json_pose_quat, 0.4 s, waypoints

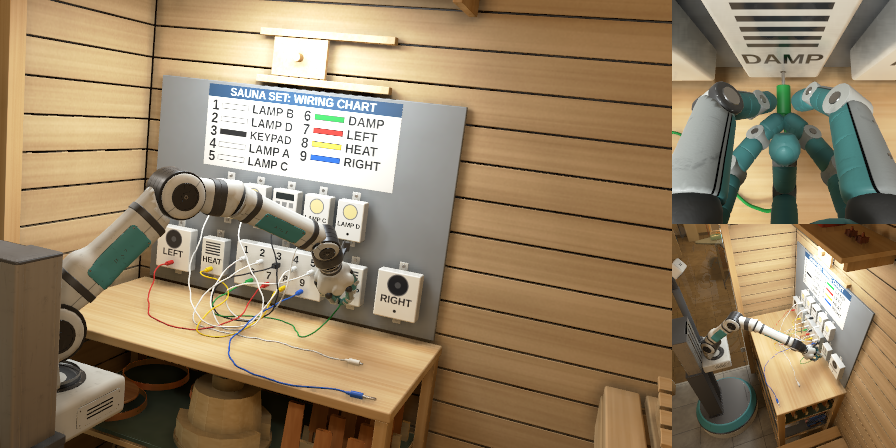R 762 -332 96, 67 0 -74, -60 -59 -54, 18, tips 0 -24 147, 24 -8 147, 5 3 145, 13 -17 93, -5 -4 145. Base. Camera -893 -927 609, 92 35 -17, 37 -92 11
{"arm": {"position": [0.762, -0.332, 0.096], "rotation": [0.164, -0.833, 0.422, -0.319], "gripper": 0.018, "thumb": [0.000, -0.024, 0.147], "index": [0.024, -0.008, 0.147], "middle": [0.005, 0.003, 0.145], "ring": [0.013, -0.017, 0.093], "little": [-0.005, -0.004, 0.145]}, "base": [0.000, 0.000, 0.000]}

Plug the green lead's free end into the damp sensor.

{"arm": {"position": [0.766, -0.333, 0.098], "rotation": [0.164, -0.832, 0.423, -0.320], "gripper": 0.017, "middle": [-0.003, -0.004, 0.139], "ring": [0.013, -0.017, 0.094], "little": [0.004, 0.001, 0.138]}}
